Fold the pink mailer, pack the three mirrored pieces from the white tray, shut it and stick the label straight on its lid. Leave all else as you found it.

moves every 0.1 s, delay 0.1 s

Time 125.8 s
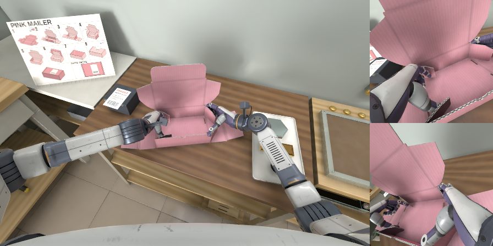C555 R521651361410542488494516599096t515463606i521630607m504631608r488631604l469625583e587627263 L478657355539592509508507401054t515500625i515406626m506456571r490459563l478460557e392599285 E500555

L451501493501500488500t500505499r500500502
L469501496501500492500r500500502e478485480
Rt490504502 L489501499t500501500l500501501
L500501501500500499500
Ll501501501
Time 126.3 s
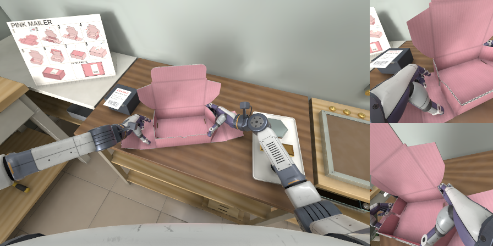C555 R521651361410542488494516599096t515464606i521630607m504631608r488631604l469625583e587627263 L463658353551585511508508401063t515506624i515401626m506456574r490459566l478461559e379592273 E500555

hold
hold
L485497497500500497500t500495500i500505500
L470494494500500495500t500489500i500511500
Ri500499501 L469492494500500496500
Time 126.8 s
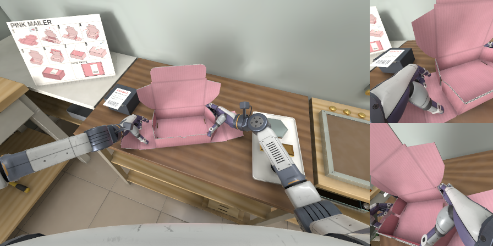C555 R521651361410542488494516599096t515464606i521629607m504631608r488631604l469625583e587627263 L458657352553584511509507401058t515503625i515404626m506456574r490459566l479461560e378591271 E500555

L477492497499501498500t500491499i500509499
L482492499498501499500t500490500i500510500
L481494500498500499500t500489500i500511500
L480496499498500499500t500497500i500504500
L479497499498501499500t501485498i501515498m500500498r500500498l500500498
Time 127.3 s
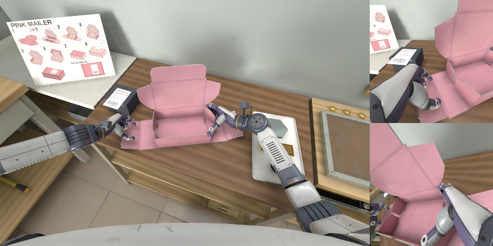C555 R521651361410542488494516599096t515464606i521630607m504631608r488631604l469625583e587627263 L445652350557582509508505400032t515486625i515422626m506456574r490459566l479461560e370580266 E500555

L480498499497502498500t500498500i500502500m501500500r500501500l500499500
Ri500499500 L480499500497502498500t500498500m500500501l500500501
L480501500497501499500m500500501r500500501l500500501
L481503500497501499500
L483504500496502498500
